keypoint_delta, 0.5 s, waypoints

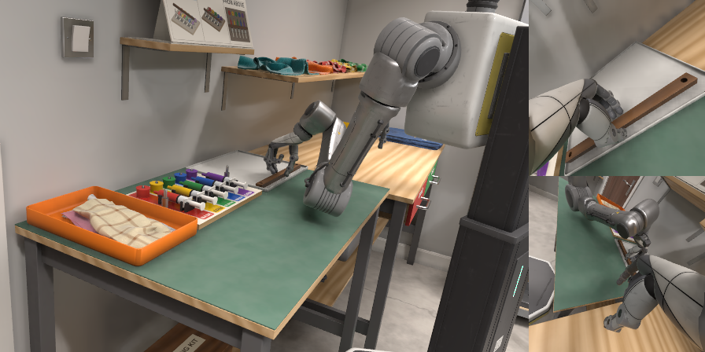R 402 305 1483, 0 100 0, -92 0 -40, 47, tips 12 8 134, 16 94 136, 7 47 81, -11 43 71. L 99 409 1408, 0 100 -1, 90 0 -44, 28, tips 15 -29 134, 26 -73 135, 7 -73 135, -11 -43 71. Base. Camera 434, 3 29 96, 99 -11 0

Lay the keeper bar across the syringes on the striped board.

Rt500500500i500499500m500500500r500500500 L500505499497500503505500499t500499500i500502500m500502500r500500499 B500500500
